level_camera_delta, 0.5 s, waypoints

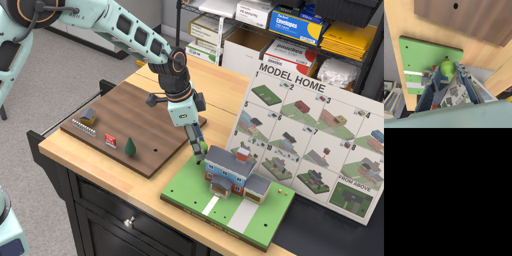R 65 771 796, 33 95 0, 1 0 100, 40. Base. Camera 865, 4 66 75, 100 -6 0

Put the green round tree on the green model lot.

R498505501500500500491 B500500500
